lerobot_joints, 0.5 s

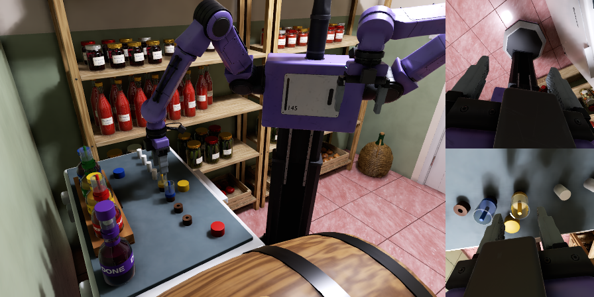R joints 143 10 -47 122 50 -37 -23, 305 -509 971, 0 0 -100, -75 -67 0, 54. L joints 155 39 65 122 -7 -103 101, 321 103 1239, 0 0 -100, 0 -100 0, 94. Torso joints 824. Base. Camera 1154 -123 1522, -87 -16 -47, -18 98 0
{"right_j1.pos": 143.1, "right_j2.pos": 10.2, "right_j3.pos": -47.2, "right_j4.pos": 121.8, "right_j5.pos": 50.0, "right_j6.pos": -36.8, "right_j7.pos": -22.9, "right_grip.pos": 57, "left_j1.pos": 155.2, "left_j2.pos": 39.3, "left_j3.pos": 64.8, "left_j4.pos": 122.1, "left_j5.pos": -6.8, "left_j6.pos": -102.7, "left_j7.pos": 100.9, "left_grip.pos": 100, "t1.pos": 823.6, "forward.pos": 0.0, "left.pos": 0.0, "turn_left.pos": 0.0}

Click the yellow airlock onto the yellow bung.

{"right_j1.pos": 138.3, "right_j2.pos": 17.3, "right_j3.pos": -42.7, "right_j4.pos": 119.4, "right_j5.pos": 50.3, "right_j6.pos": -28.7, "right_j7.pos": -27.5, "right_grip.pos": 57, "left_j1.pos": 155.2, "left_j2.pos": 39.3, "left_j3.pos": 64.8, "left_j4.pos": 122.1, "left_j5.pos": -6.8, "left_j6.pos": -102.7, "left_j7.pos": 101.0, "left_grip.pos": 100, "t1.pos": 823.6, "forward.pos": 0.0, "left.pos": 0.0, "turn_left.pos": 0.0}
